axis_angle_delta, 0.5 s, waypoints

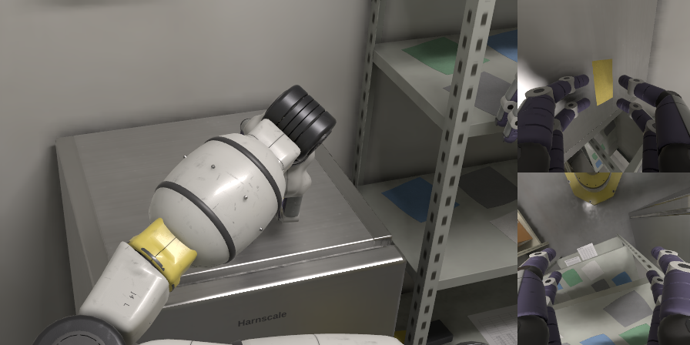R 571 0 1031, 0 0 -100, 17 99 0, 202, tips 29 -117 235, 29 116 235, -29 116 235, -29 -116 235. L 619 558 912, 66 4 -75, 75 1 66, 63, tips 29 44 235, 29 -44 235, -29 -45 235, -29 44 235. Camera -634 766 1768, 82 -13 -55, -14 -99 3

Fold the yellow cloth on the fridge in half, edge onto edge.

right position: 0.0 0.0 0.0; rotation: -0.90 -0.43 -0.09 0.1
left position: 0.0 0.0 1.0; rotation: 0.25 0.42 -0.87 20.8; thumb: 0.0 0.0 0.0; index: 0.0 0.0 0.0; middle: 0.0 0.1 0.0; ring: 0.0 0.0 0.0
